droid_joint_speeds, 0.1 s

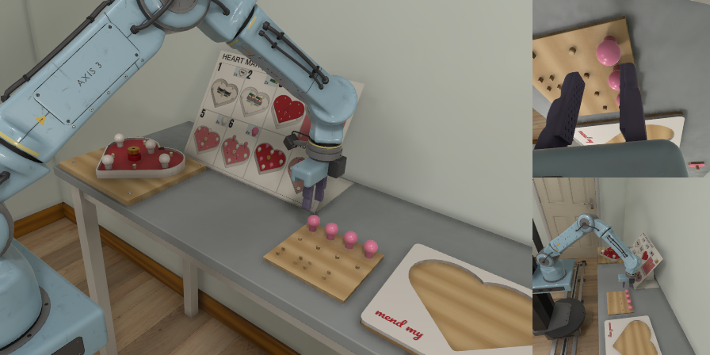R joints 12 45 -19 86 -1 61 39, 592 -237 880, -1 -1 -100, 100 -3 -1, 34. Torso joints 468. Base. Camera -73 -570 1303, 73 50 -47, 60 -80 6

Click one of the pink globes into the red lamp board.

[0.04, 0.08, 0.02, -0.02, 0.04, -0.07, -0.02, 0.53, 0.001, 0.000, 0.000, 0.00]
